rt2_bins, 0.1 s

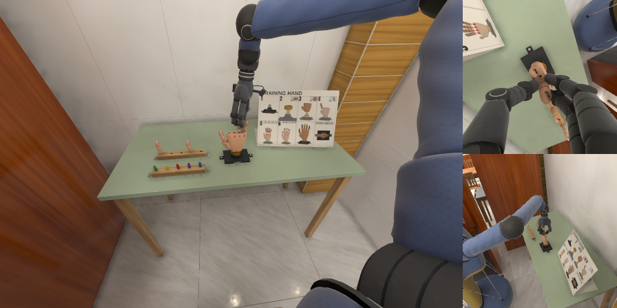R 752 -280 203, -3 10 -99, -73 67 9, 4, tips 0 -12 176, 15 17 178, -15 13 177. Base. Head -18 39. Camera 136 -33 562, 73 -24 -64, -32 -95 0

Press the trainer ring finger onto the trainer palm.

0 128 127 127 128 128 128 255 128 128 128 128 128 128 128 128 128 128 128 128 128 128
